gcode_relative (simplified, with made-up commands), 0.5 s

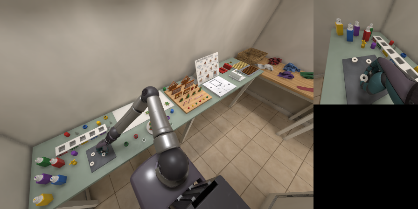R 434 301 36, -29 23 -93, 61 79 0, 10, tips 16 30 124, 15 65 125, 7 44 69, -10 40 61, -21 40 55. Base. Camera 9 112 888, 55 -36 -76, -55 -84 0

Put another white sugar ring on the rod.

G91 G1 X-2.0 Y-77.1 Z66.6 A-0.1 B-0.1 C-6.8 S0.0
M100 (middle) 0.1 0.1 -4.3
M100 (ring) -0.3 0.4 -3.9
M100 (little) -0.5 -0.2 -2.2
